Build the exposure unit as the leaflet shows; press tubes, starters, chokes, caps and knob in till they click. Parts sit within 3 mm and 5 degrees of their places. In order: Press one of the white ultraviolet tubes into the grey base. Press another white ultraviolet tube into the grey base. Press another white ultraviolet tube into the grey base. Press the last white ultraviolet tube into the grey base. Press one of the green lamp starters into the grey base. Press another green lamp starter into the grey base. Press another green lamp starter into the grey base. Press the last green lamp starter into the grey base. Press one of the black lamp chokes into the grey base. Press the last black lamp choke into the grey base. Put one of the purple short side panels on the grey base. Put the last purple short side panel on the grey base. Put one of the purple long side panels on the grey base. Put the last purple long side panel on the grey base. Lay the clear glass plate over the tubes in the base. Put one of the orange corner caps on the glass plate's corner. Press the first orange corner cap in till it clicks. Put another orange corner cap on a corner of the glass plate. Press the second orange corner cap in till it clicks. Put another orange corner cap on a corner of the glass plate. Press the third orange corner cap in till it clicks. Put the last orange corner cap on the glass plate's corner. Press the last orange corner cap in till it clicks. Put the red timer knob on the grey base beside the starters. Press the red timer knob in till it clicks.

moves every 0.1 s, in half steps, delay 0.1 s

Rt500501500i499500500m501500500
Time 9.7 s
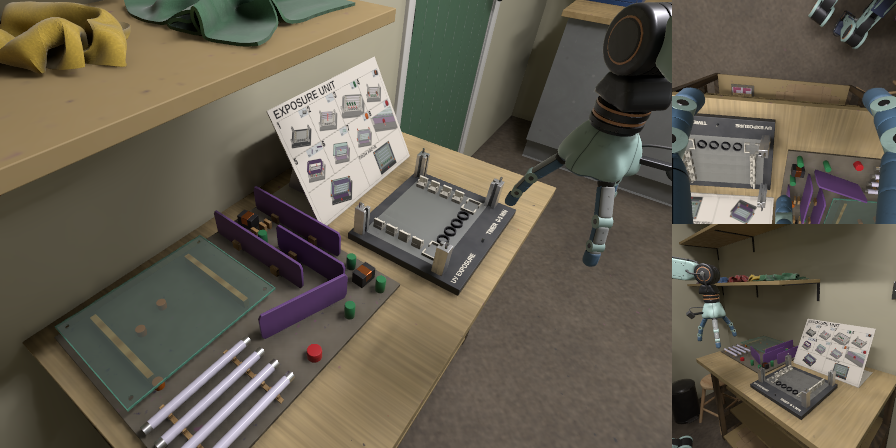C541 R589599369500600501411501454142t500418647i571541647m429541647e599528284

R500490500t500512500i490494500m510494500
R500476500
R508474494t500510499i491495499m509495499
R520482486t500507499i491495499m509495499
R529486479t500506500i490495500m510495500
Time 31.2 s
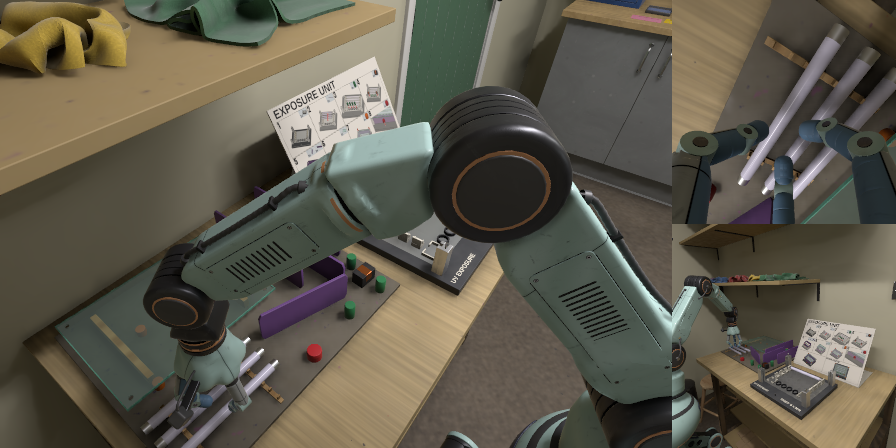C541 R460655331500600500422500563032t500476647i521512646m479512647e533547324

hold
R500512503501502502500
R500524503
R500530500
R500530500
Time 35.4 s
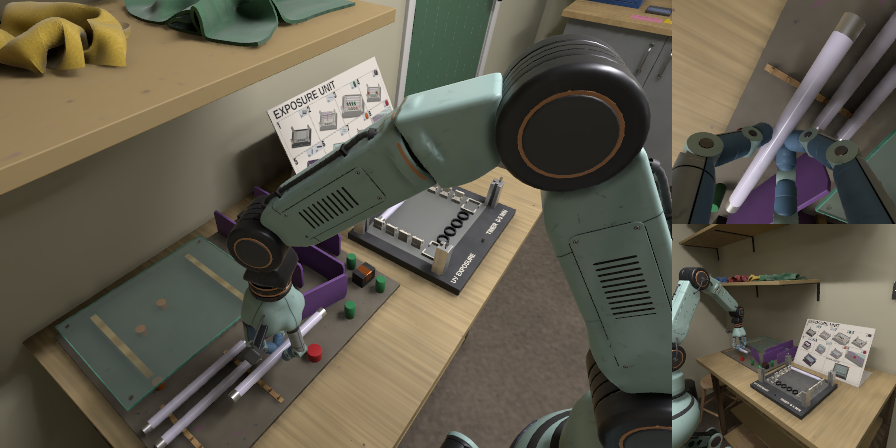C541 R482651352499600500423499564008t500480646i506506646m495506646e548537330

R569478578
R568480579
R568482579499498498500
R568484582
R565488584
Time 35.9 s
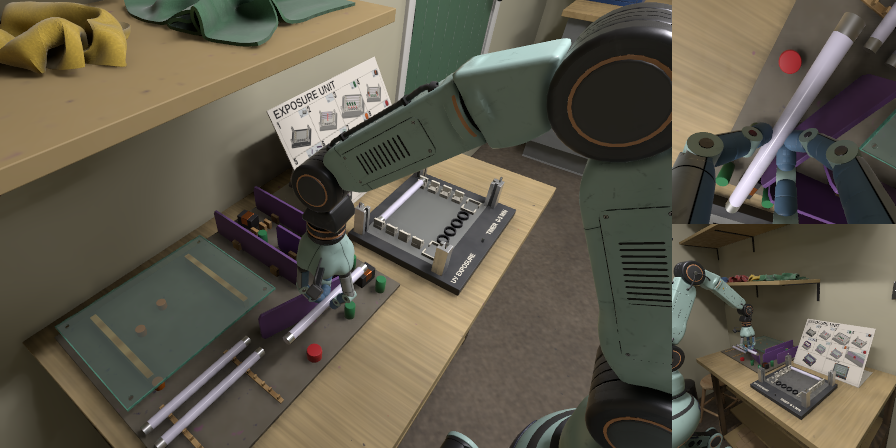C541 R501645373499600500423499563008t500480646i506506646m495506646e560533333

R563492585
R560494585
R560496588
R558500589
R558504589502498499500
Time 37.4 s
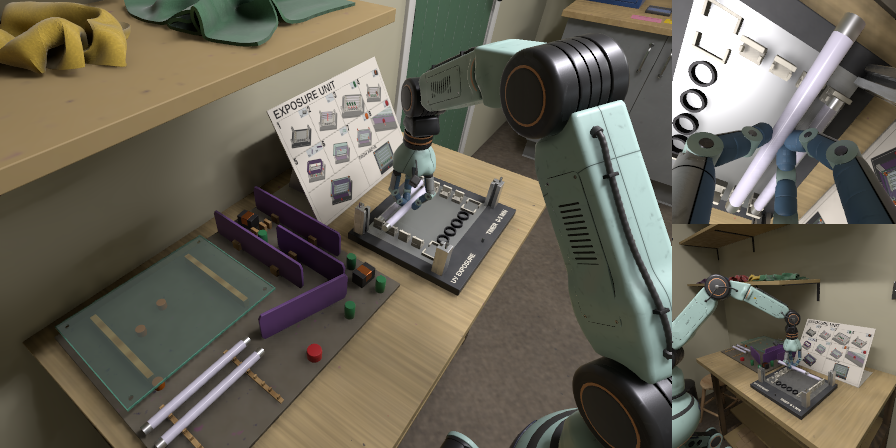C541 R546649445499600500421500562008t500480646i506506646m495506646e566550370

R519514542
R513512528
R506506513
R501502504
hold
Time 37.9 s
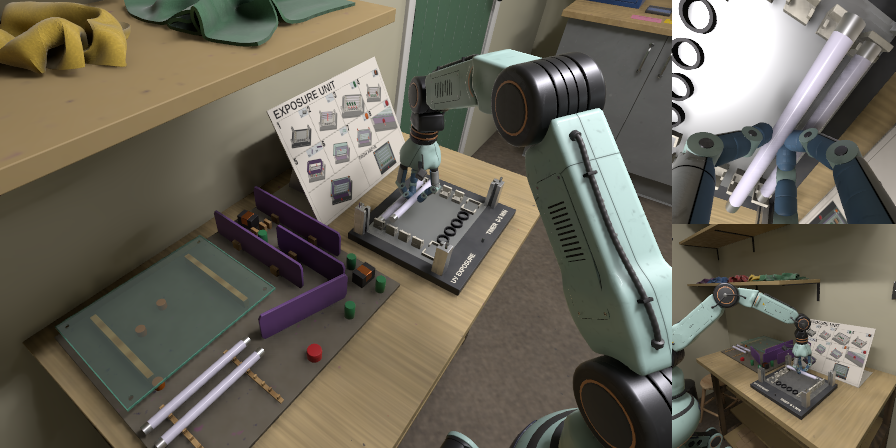C541 R551653455499600500421499562008t500480646i506506646m495506646e567557377

hold
R500504497500498500500
R501508494
R500506497
R500504500
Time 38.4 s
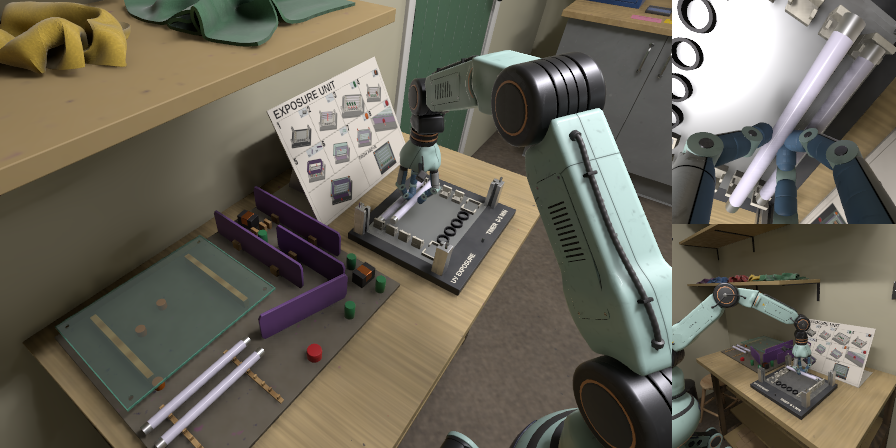C541 R551654455499600500421499561008t500480646i506506646m495506646e567557377

R500506500
R500508500
R500508500
R500510500
R500512500
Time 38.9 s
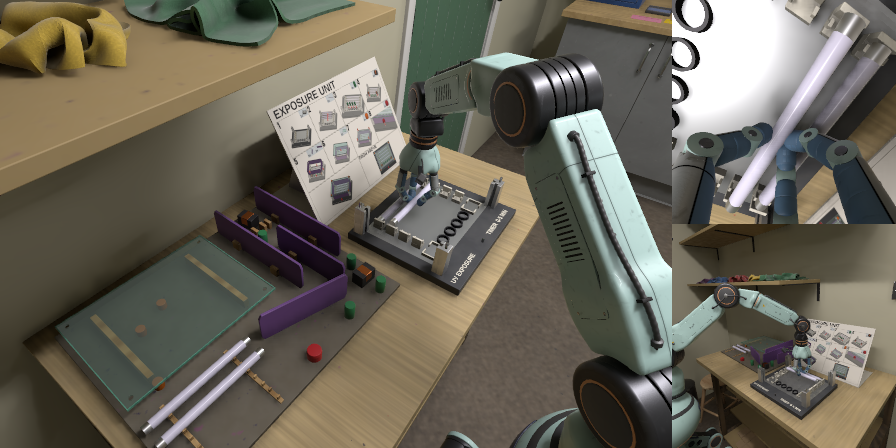C541 R551656455499600500421499561008t500480646i506506646m495506646e567558378

R500514500
R499512498
R499508498
hold
hold
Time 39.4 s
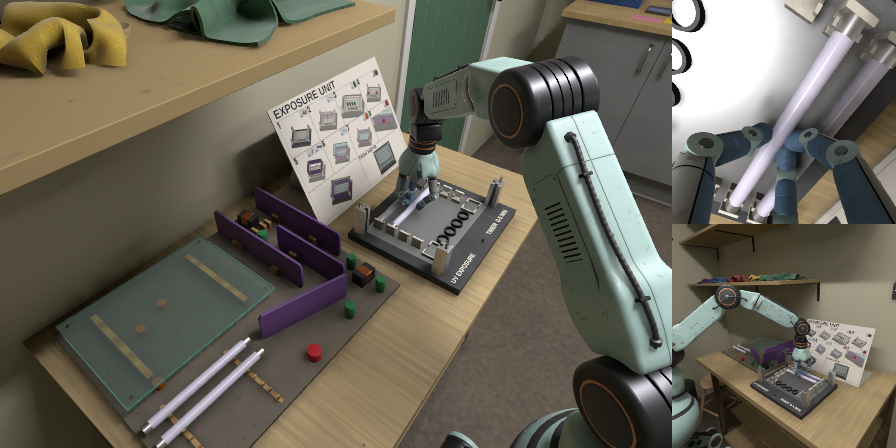C541 R551659455499600500421499561008t500480646i506506646m495506646e567559378

hold
R501504502t500531481i467479467m533479466
R501508502t500535477i464477460m536477459
R500510500t500535476i463477459
R500514500m536477459
R500518500
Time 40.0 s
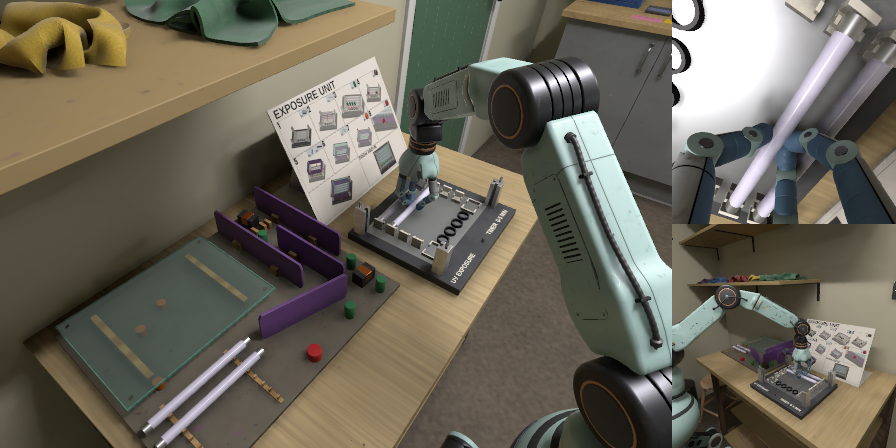C541 R551659455499600501421499561006t500481646i505505645m495505646e567559379

R500522500
R500526500
R500530500
hold
Rt500535477i464477461
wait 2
R500520500t500530482i468479469m532479469
R500512500t500525487i473482477m526482477
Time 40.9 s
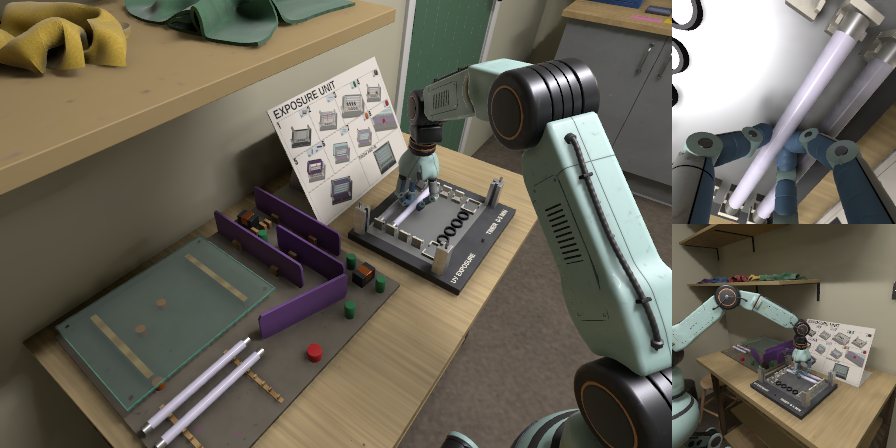C541 R551659455500600501421499561006t500481646i505505645m496505645e567559379

R500506500t500520491i480486484m520486484
R500502500t500516493i484488488m516488488
R500498500t500514494i486490490m514490490
R500494500t500513495i488491492m512491492
R500494500t500512496i489492493m511491493
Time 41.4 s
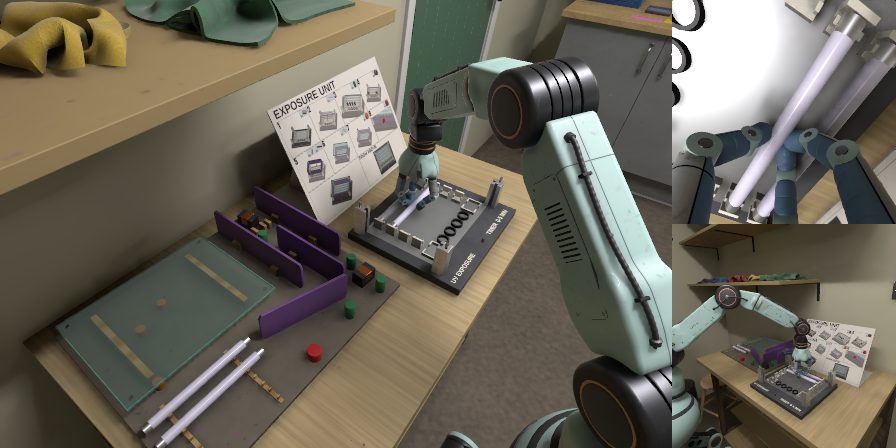C541 R551659455500600500421500561008t500480647i506505646m495506646e567559379

Rt500511496i490492494m510492494
Rt500510496i491492494m509492494
Rm509493494
Ri492493495m508493494
Rt500507497i497496497m503496496
Rt500501498i507502499m493502499
Rt500497499i514506500m486506500
Ri515506501m485506501
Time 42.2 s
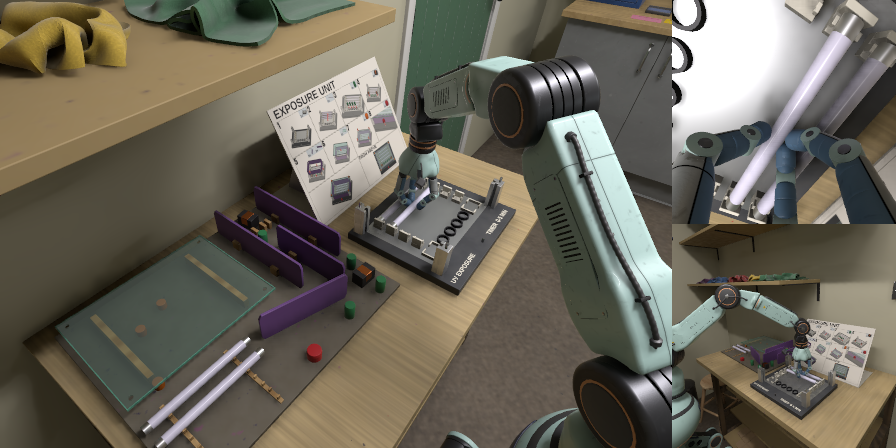C541 R551658455499600500421499561013t500479647i509506645m491507645e567559378

Rt500497500
Rt500499500i504502500m496502500
Ri501501500m499501500
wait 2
R500498500
R499486498
R498472494
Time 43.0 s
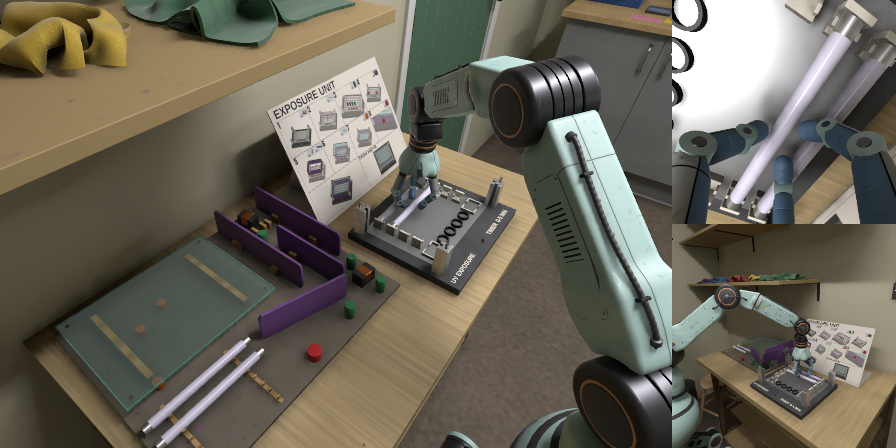C541 R551658455499600500421499561032t500476646i521511646m479511646e567559378

R488474479
R477486462
R464490444
R457486432
R451482421
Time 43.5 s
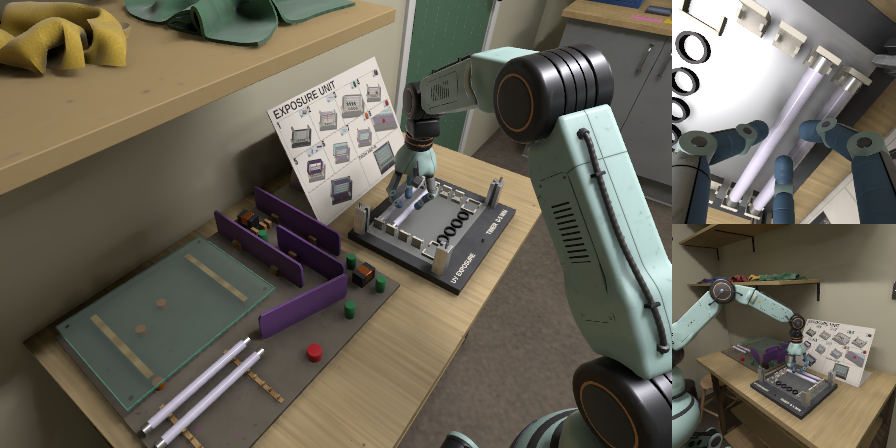C541 R546653447499600501421499561032t500476646i521512646m479512646e565552372

R443482412
R442482411
R440482412
R440482412
R439482410499502498500
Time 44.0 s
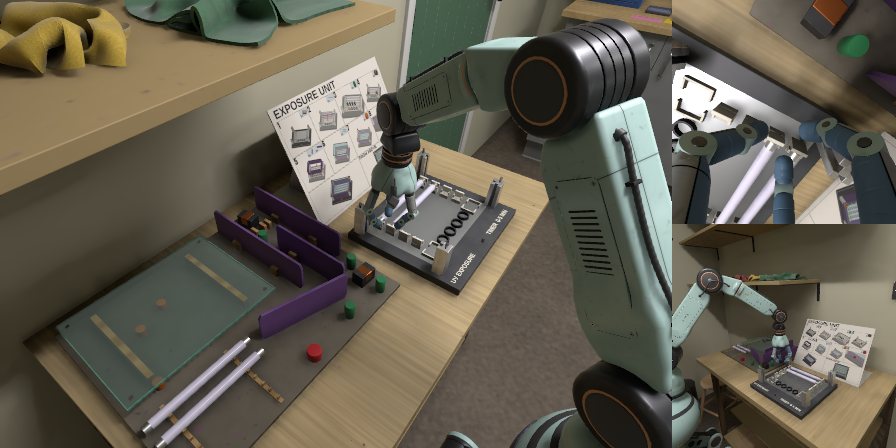C541 R531648424499600501421499561032t500476646i521512646m479512646e562542356

R437482412
R437482415
R434482414
R434484414
R431488414
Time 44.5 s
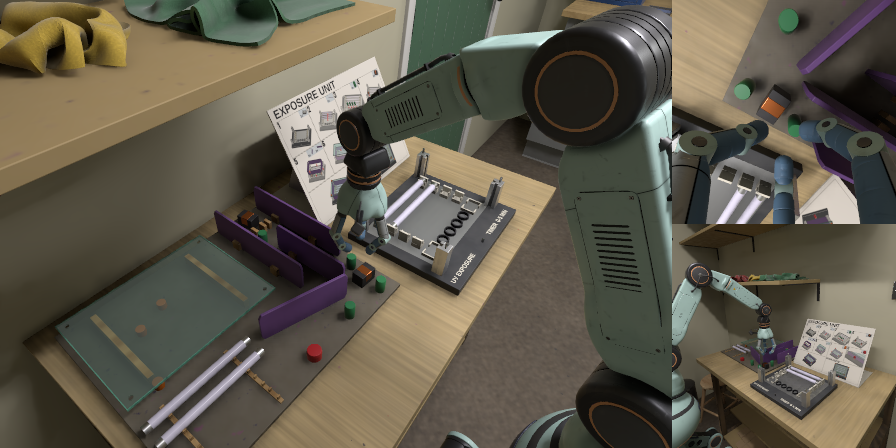C541 R514643400500600501421499562032t500476646i521512646m479512646e560536342

R430490415498502501500
R430492418
R427496418
R428500419
R425504419
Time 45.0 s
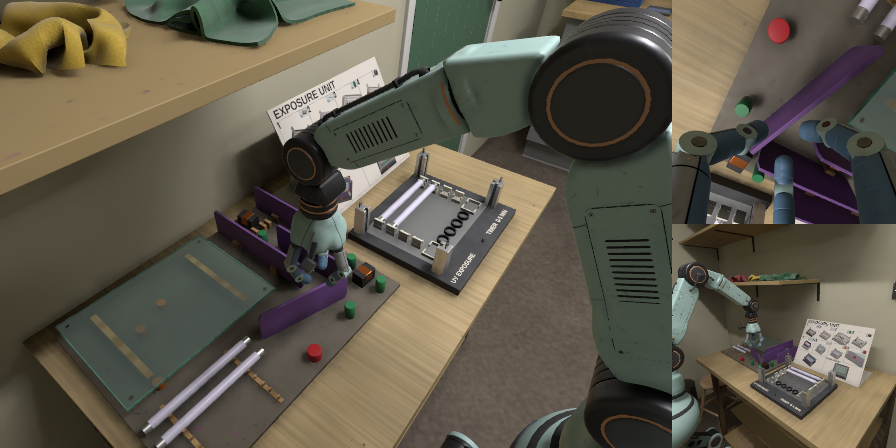C541 R494641377500600501422499562032t500476646i521512646m479512646e556535335

R423510423498502501500
R422516424
R423522426
R424526428
R427532431
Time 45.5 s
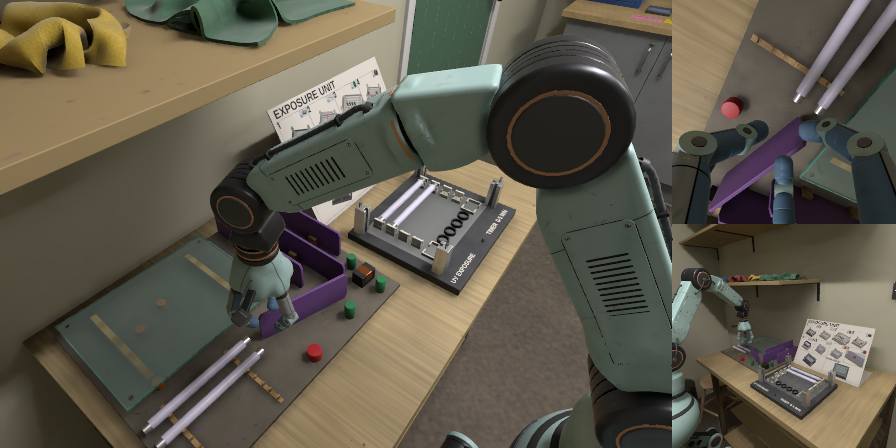C541 R476643358500600501422500563032t500476646i521512646m479512646e545540332

R431534435
R440532443
R450530453
R466526466
R478518479
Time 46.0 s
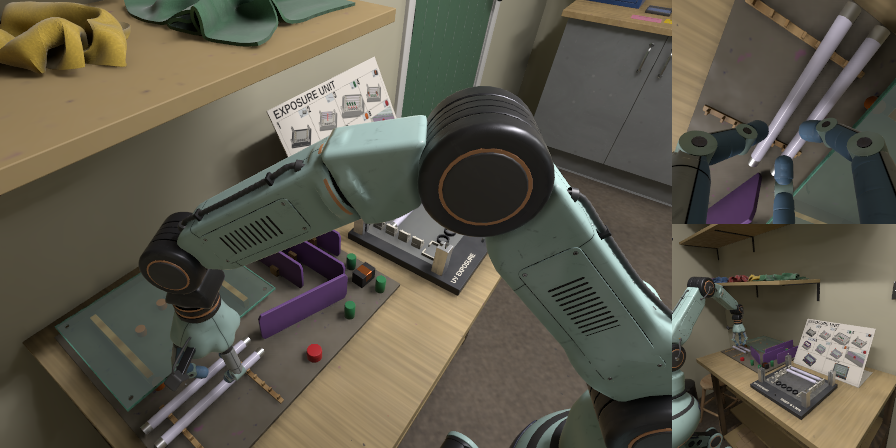C541 R456652340500600500422500563032t500476646i521512646m479512646e531549327

R488510489
hold
hold
hold
hold
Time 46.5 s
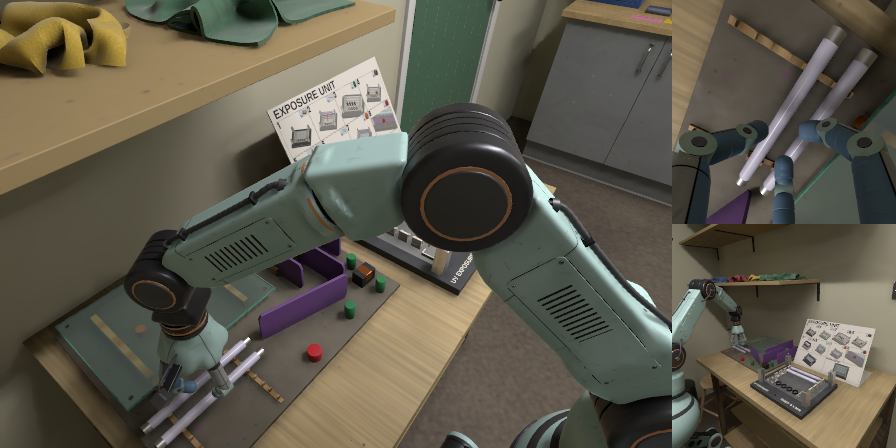C541 R453655336500600500422500563032t500476646i521512646m479512646e528551326

R501512502500502500500
R500524503
R500530503
R500530500
R500526500
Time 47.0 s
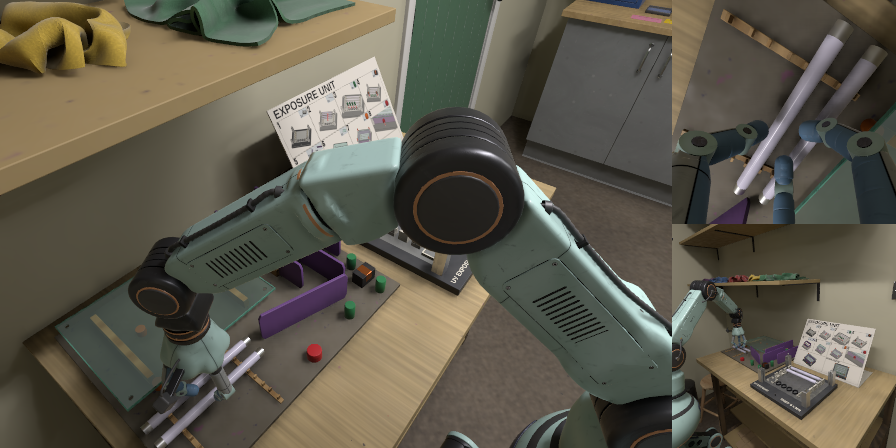C541 R453658337500600500423500564032t500476646i521512646m479512646e527553327

R500520500
hold
R500504500
hold
R500500500
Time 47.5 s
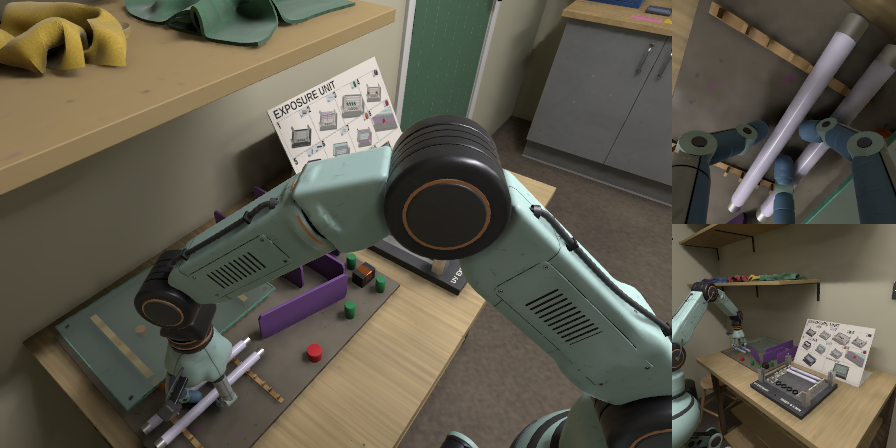C541 R453664337500600500423500564032t500476646i521512646m479512646e525555327

Rt500505500i496498500m504498500
hold
Rt500505500i496498500m504498500
Rt500505500i496498500m504498500
Rt500499500i496497500m504497500
Rt500499500i496497500m504497500
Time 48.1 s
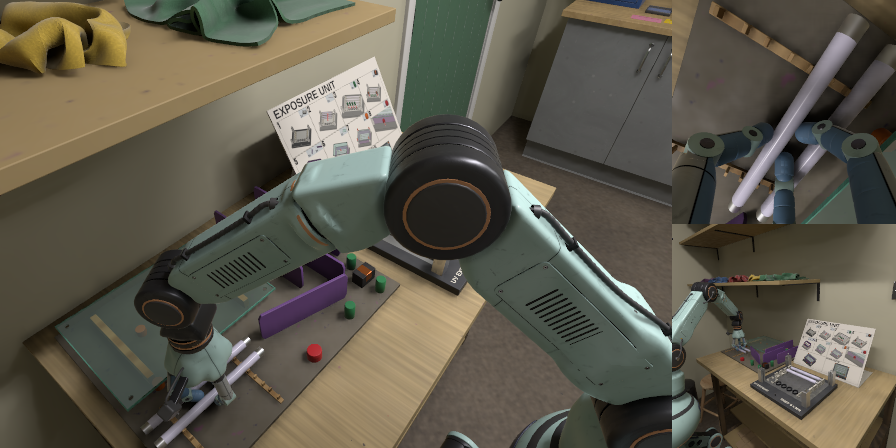C541 R453664337499600500423500564023t500481647i517510647m483510647e525555327

Ri495497500m505497500
Ri495497500m505497500
Ri494496499m505496499
Ri499499499m506496499
Ri500499499m506495499
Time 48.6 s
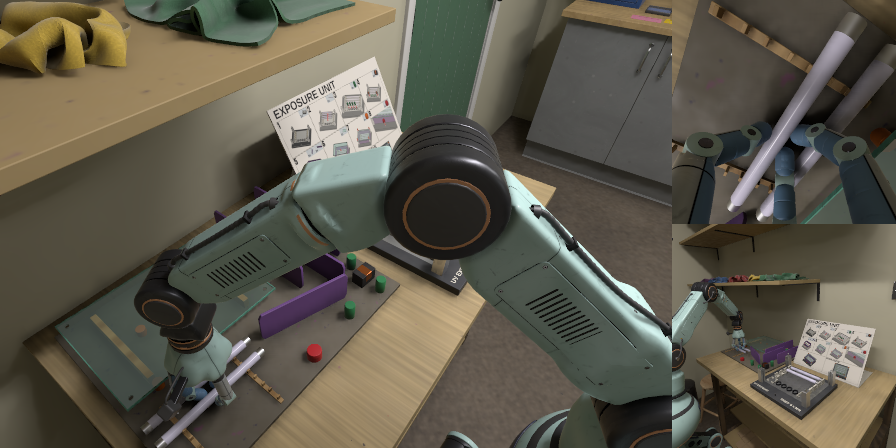C541 R453664337499600500423499564018t500479647i512508648m488508648e525555327

Rm506495499
Rm507495498
Rt500506497i493495496m508494494
Rt500515493i483489489m518488487
Rt500522489i475485482m525483479
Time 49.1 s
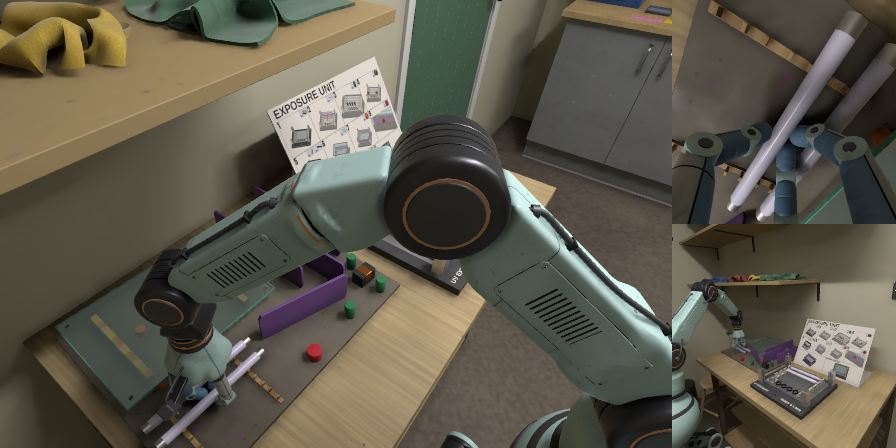C541 R453664337499600500423499564013t500480647i511507646m493507647e525555327

Rt500522489i477485482m524483480
hold
hold
R500488500
R503478500
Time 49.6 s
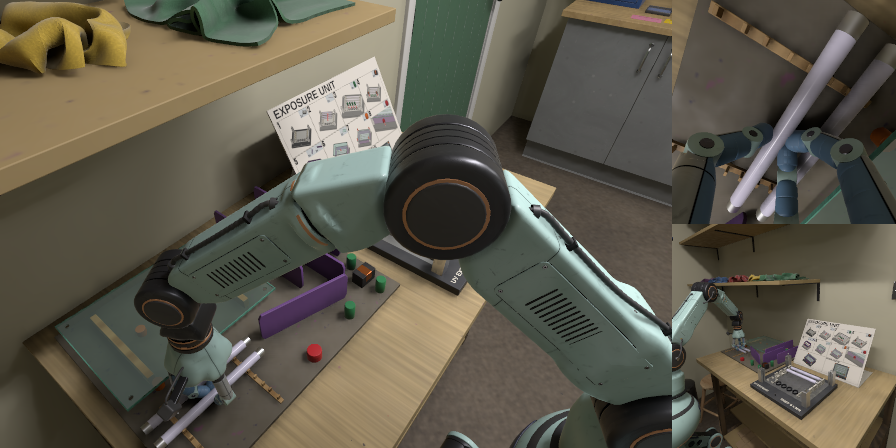C541 R453664337500600500423500564008t500481646i507506644m496506645e525555327

R514476504
R527480511
R541478521
R554474528
R566470539
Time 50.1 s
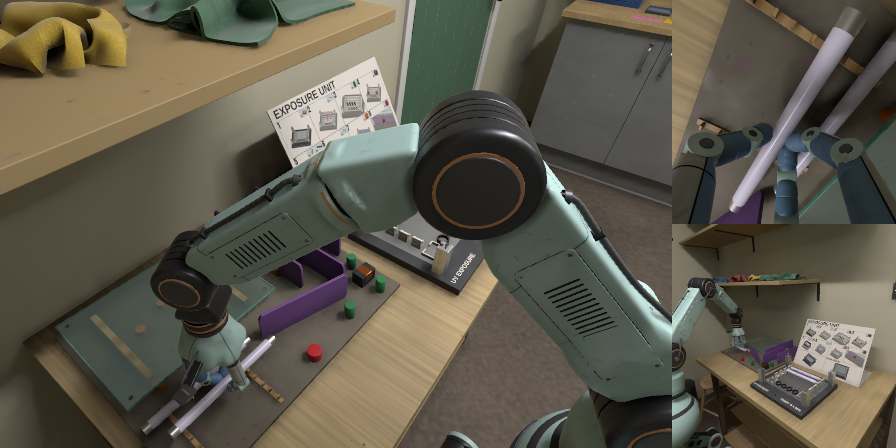C541 R460657340499600500423499564008t500481646i507506644m496506645e531549328

R576468548
R581470557
R582472562
R580474566
R579476570
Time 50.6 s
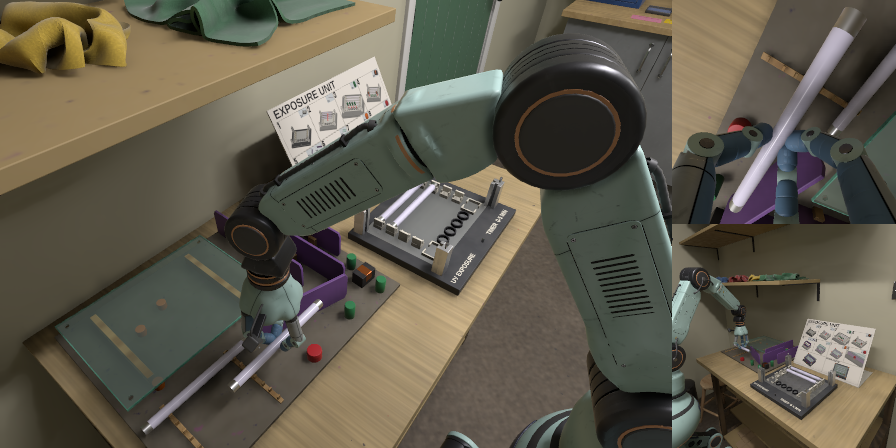C541 R481649354499600500423499564008t500481646i507506644m496506645e547538331

R576480572
R575484575
R573486575
R572488578
R569492580
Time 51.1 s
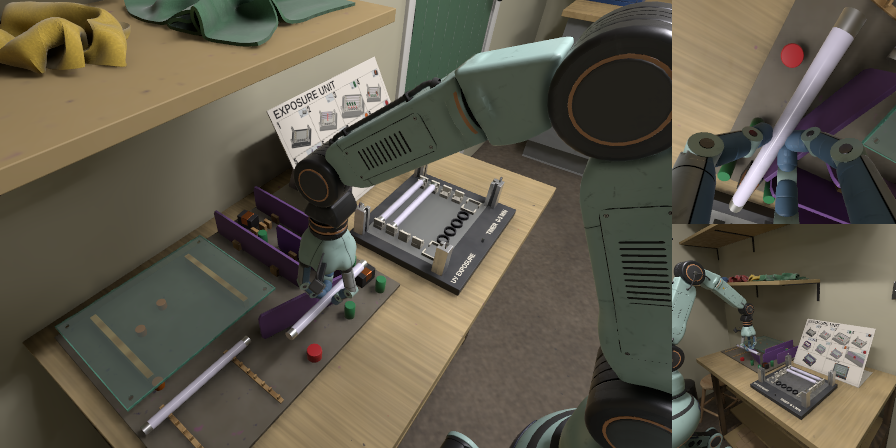C541 R502645374499600500423499564008t500481646i507506644m496506645e559533333

R566494583502498499500
R566496583
R566498586
R563500585
R563504585
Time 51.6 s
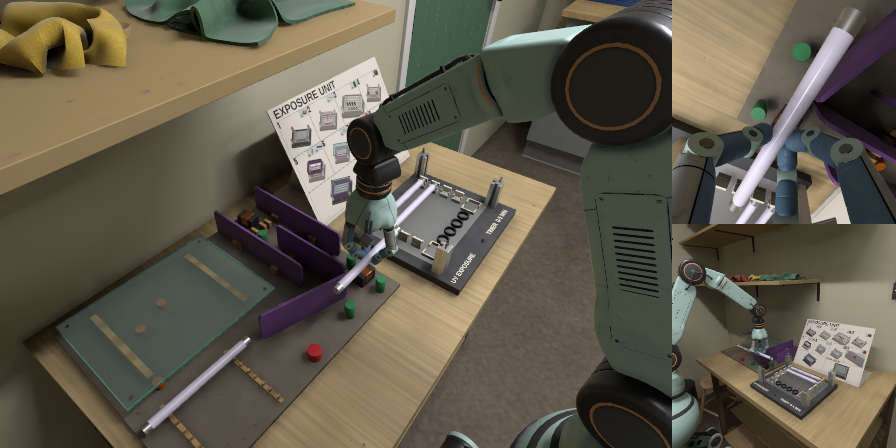C541 R519643395499600500422499563008t500481646i507506644m496506645e564533339

R561506587
R560508588502498499500
R560510588
R560512588
R560516588
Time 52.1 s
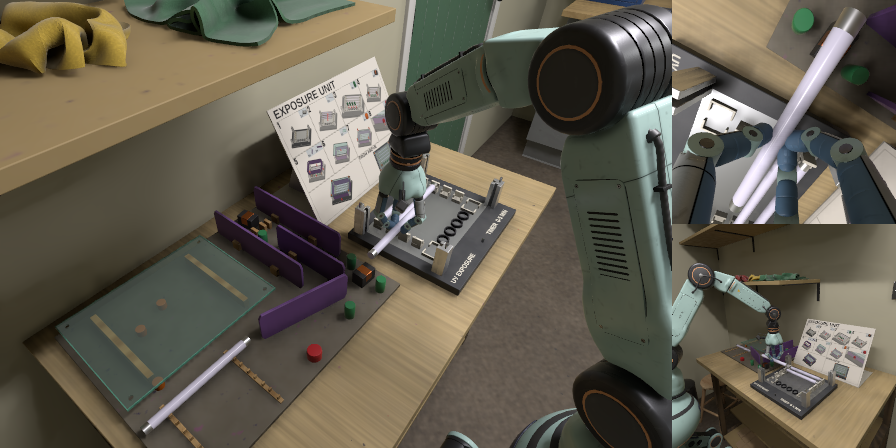C541 R537645421500600500422500562008t500481646i507506644m496506645e565537351

R559518586
R555518582
R553520576
R545520564502498499500
R535518552
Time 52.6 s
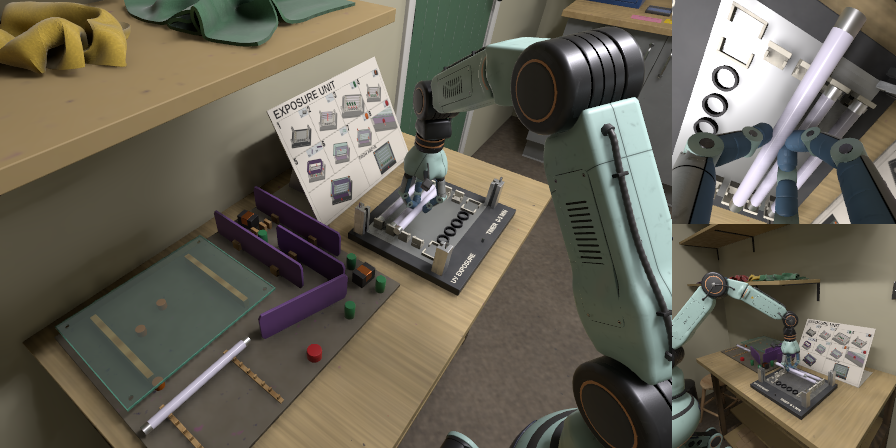C541 R551649441500600500422500562008t500481646i507506644m496506645e568547367

R525514536
R518512524
R510506512
hold
R499500498
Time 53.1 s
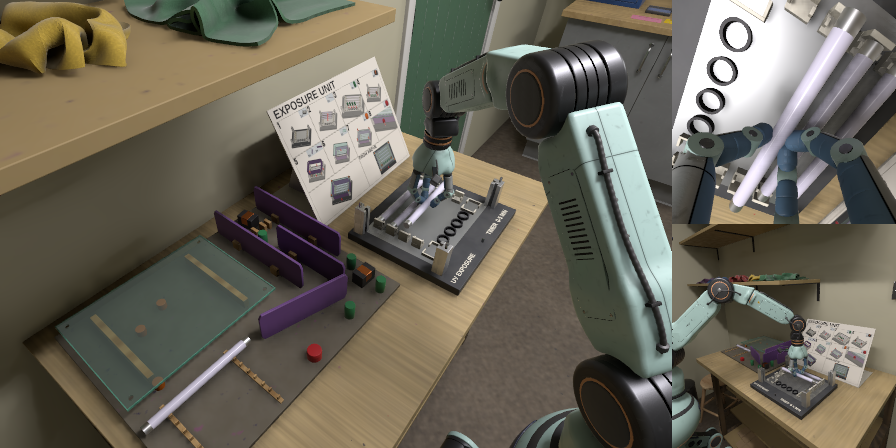C541 R558653450500600500421500562008t500481646i507506644m496506645e570553374

hold
hold
hold
R500504500500502500500
R502508499502504499500
R500508497502504499500
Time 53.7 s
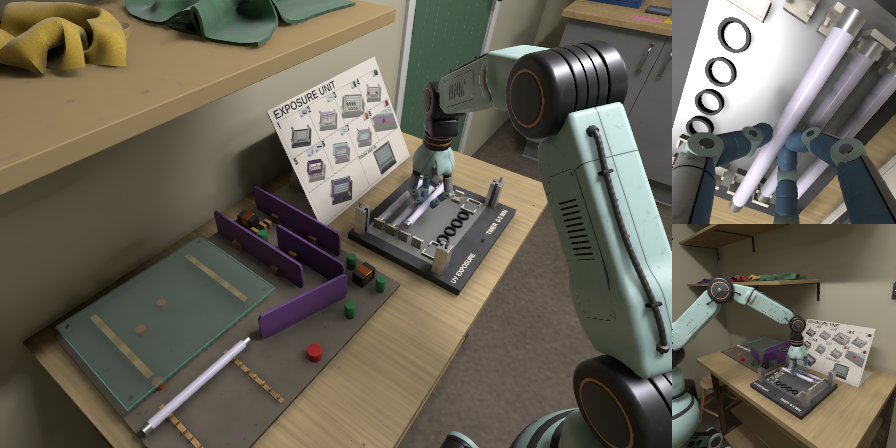C541 R558654450501600501422500562008t500481646i507506644m496506645e570552374

R499504498
R500504500
R501506502
R500510500
R500510500
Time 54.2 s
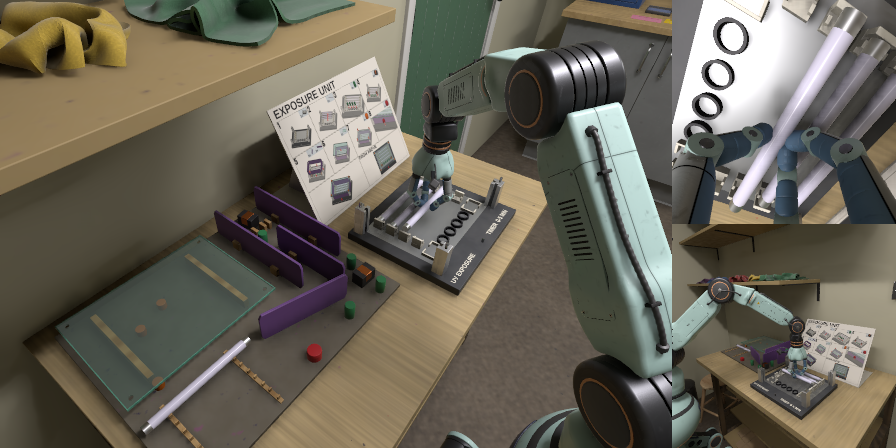C541 R558655450501600501423500563008t500481646i507506644m496506645e569553374

R500512500
R500512500
R500512500
R500510500
hold
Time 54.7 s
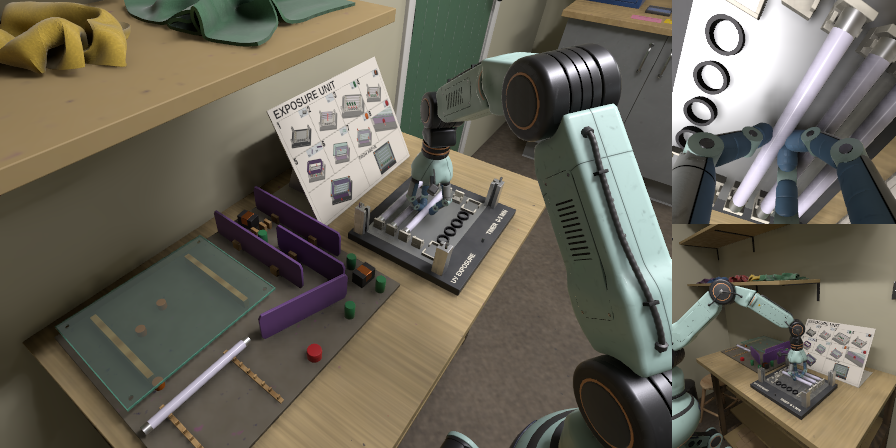C541 R558659450501600501423500563008t500481646i507506644m496506645e569554375

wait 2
R500504500t500530481i470482472m530478469
R500508500t500534477i466479465m534476462
R500512500m534476461
R500516500t500534477i466479465
R500520500
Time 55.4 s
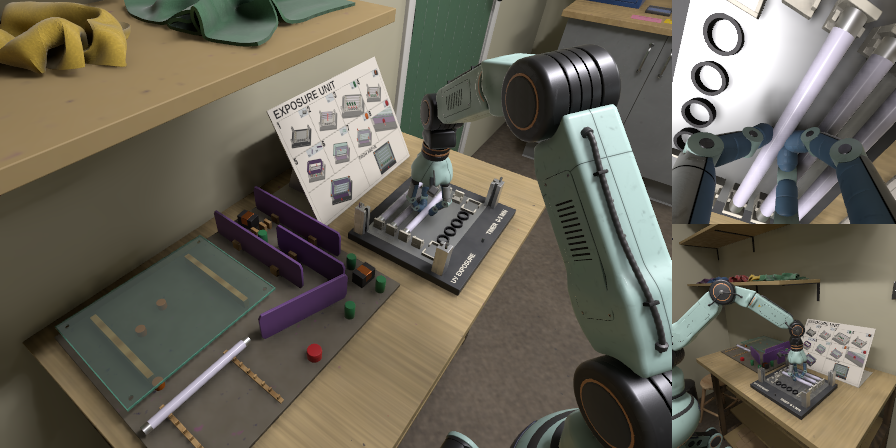C541 R558659450501600502423500563007t500481646i506505644m496506645e569554375

R498524501
R498528501
R498530501
R500530500
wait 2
R500522500t500530482i471482474m530479470
R500514500t500525486i476485481m525482478
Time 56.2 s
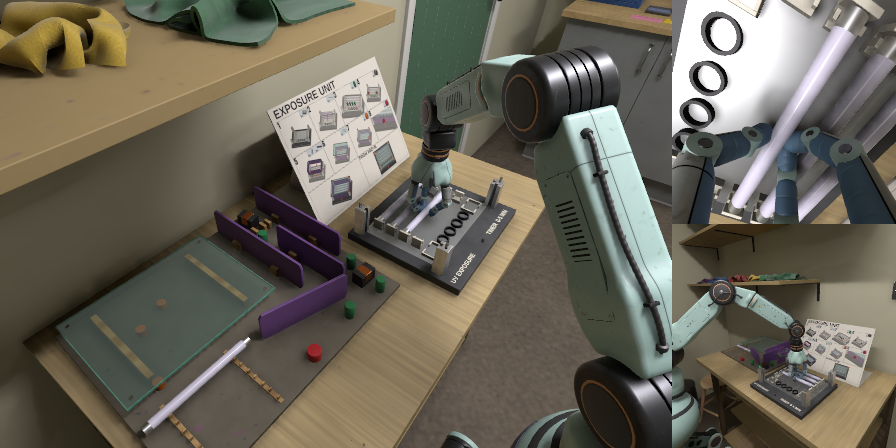C541 R558660450501600502423500563006t500481646i506505643m497505644e569555375

R500508500t500519491i483488488m518486485
R500502500t500515493i487491491m514488489
R500498500t500513494i489492493m512490491
R500494500t500512495i491493494m511491492
R500492500t500511496i492494496m509492494
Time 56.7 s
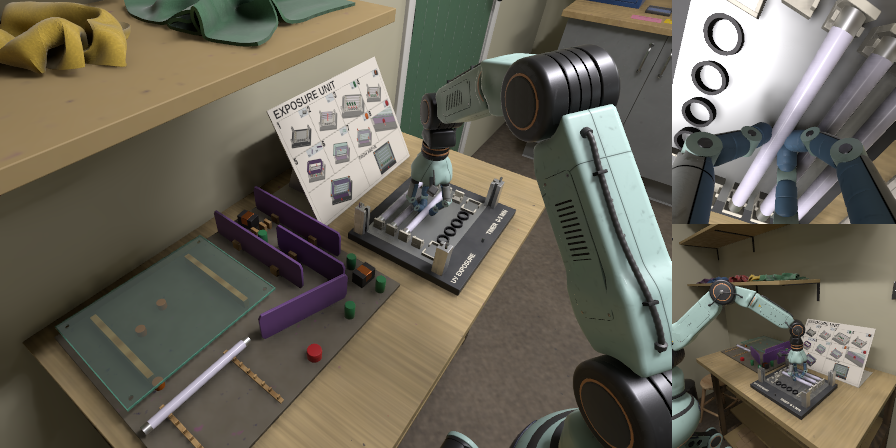C541 R558659450501600501423500563008t500480646i507505644m496506645e569554375

Rt500510496i493495496m508492494
Ri494495496m507493495
Rt500510496i494495496
Rt500507497i496496497m505495496
Rt500502499i498499499m502498499
Rt500499500i501501500m499501500
Rt500497500i503502500m497502500
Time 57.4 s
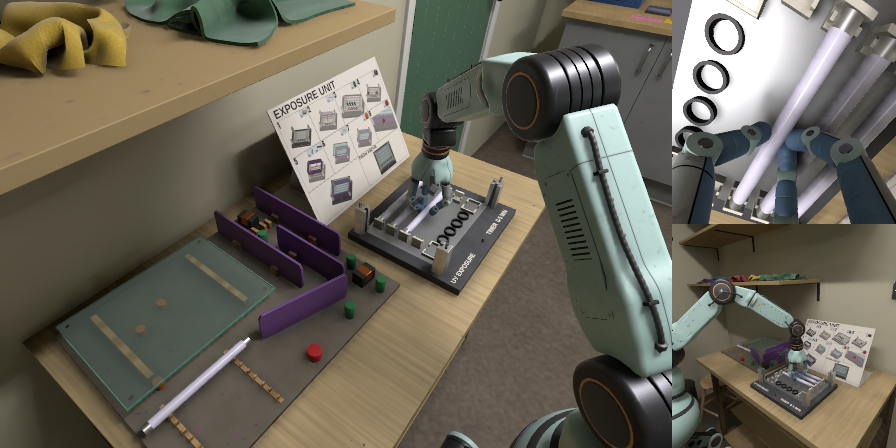C541 R558658450501600501423500563010t500479647i508506645m495506646e569554375

Rt500495500i504502500m496502500
Rt500490500i513507501m485507500
Rt500495499m485506500
Rt500500499i510505501
Rt500503500i506503501m494502501
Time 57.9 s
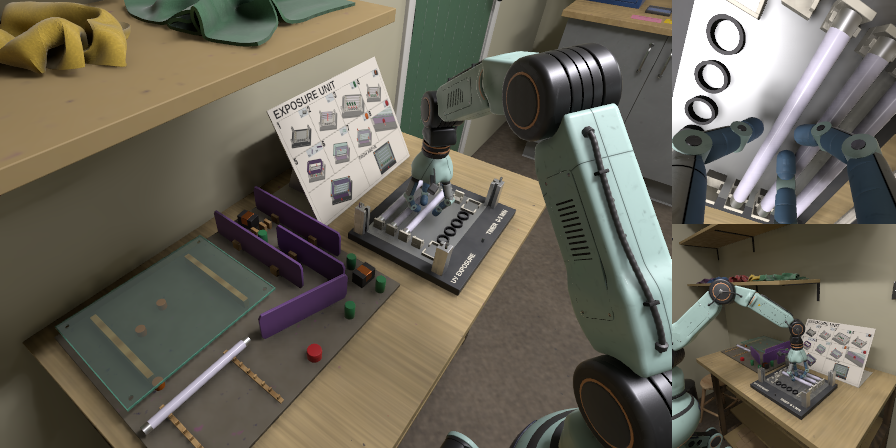C541 R558658450501600501423500563032t500470647i518511646m483512646e569554375

Ri505503501m497501501
Ri504503501
Ri504503501m498501500
R497498500i504504501
R497486500
R495474497
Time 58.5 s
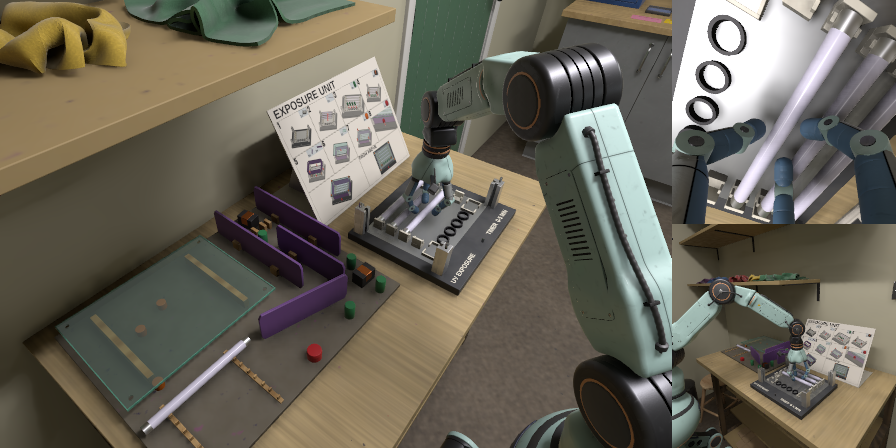C541 R558658450501600501423500563037t500473647i523512646m477513646e569554374

R486476483i501503501
R474484469i498500500
R460484455i498498500m501500500
R447482442
R435478431
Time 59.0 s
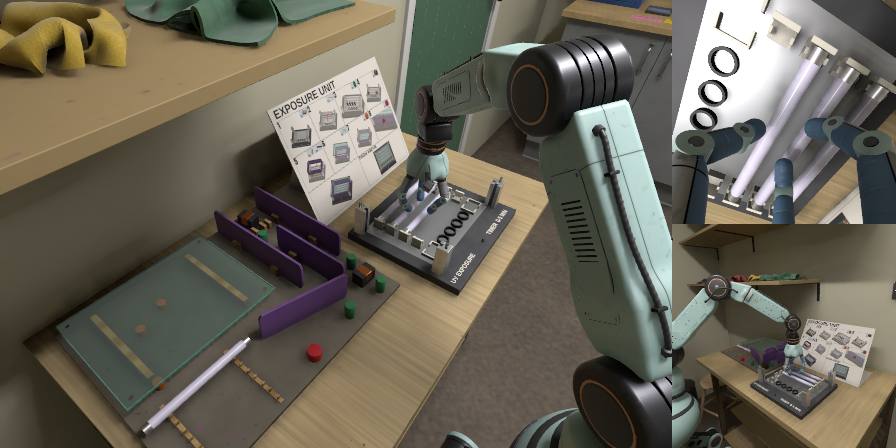C541 R554653445501600502423500563040t500473647i525515647m476514646e568549369

R429476427
R426474423
R425476422
R423478423
R422478424
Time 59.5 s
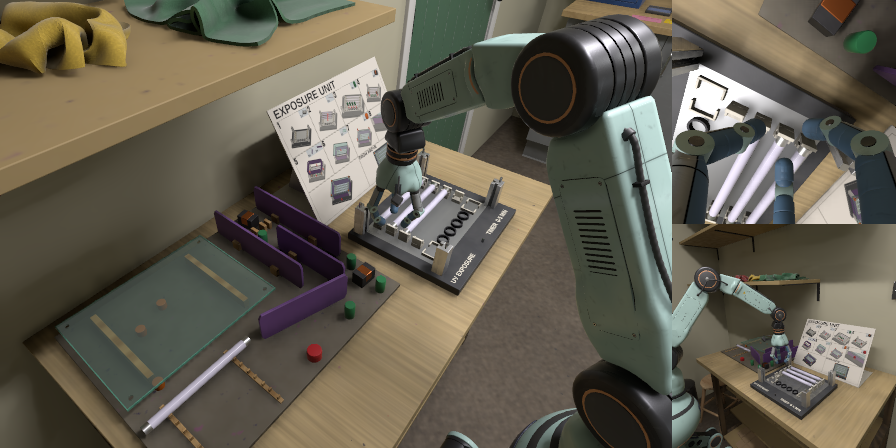C541 R533646424501600502423500563038t500473647i524513647m477514646e563540354

R422478424
R421480423
R419484424
R419488427
R419490427
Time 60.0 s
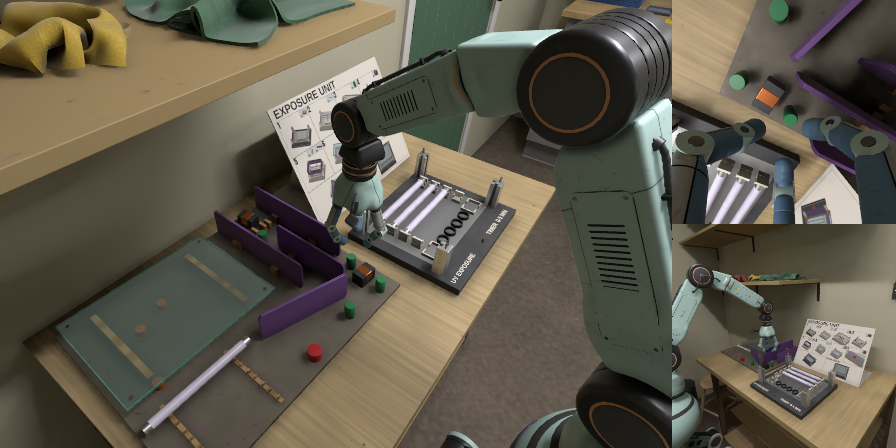C541 R512641403501600502423500563038t500473647i524513647m477514646e559537344

R419492424
R418496425
R417500428
R419506427497500503500
R420512426
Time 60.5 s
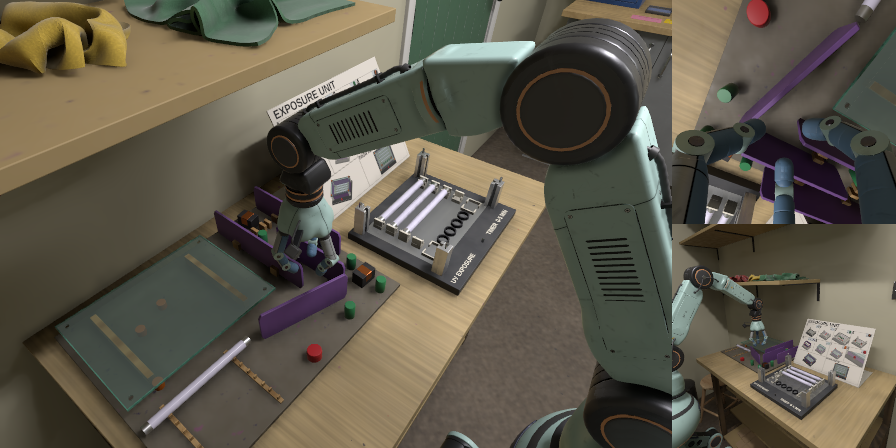C541 R489639383501600502423500563038t500473647i524513647m477514646e552538338

R420516426
R420520429
R420526426
R423530426
R427532431
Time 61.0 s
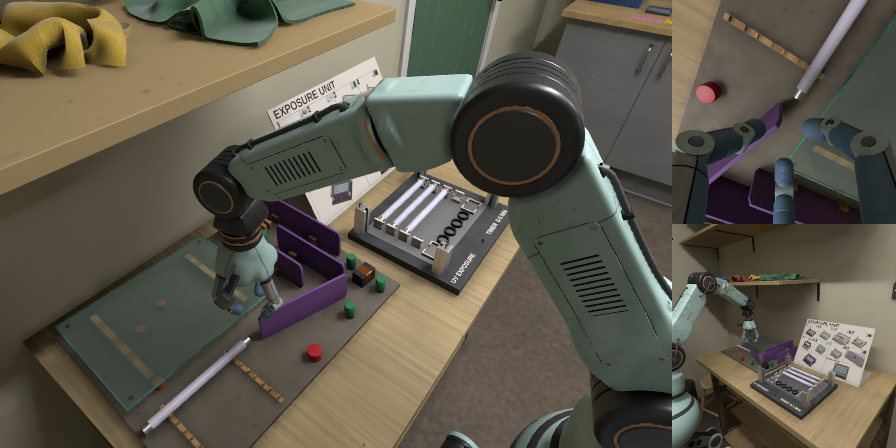C541 R467644363500600501423500563038t500473647i524513647m477514646e539544335

R431534432
R440532440
R451530450
R464524463500500503500
R477518475
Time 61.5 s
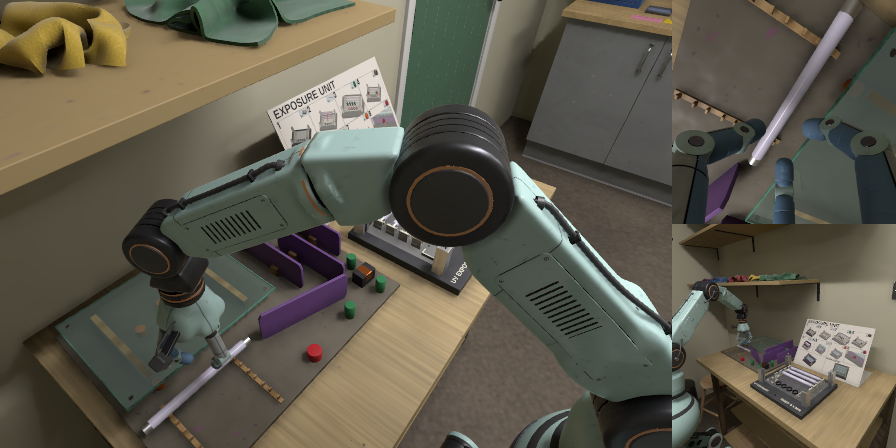C541 R450652347500600501423500563038t500473647i524513647m477514646e526555330

R490510488
hold
hold
hold
hold
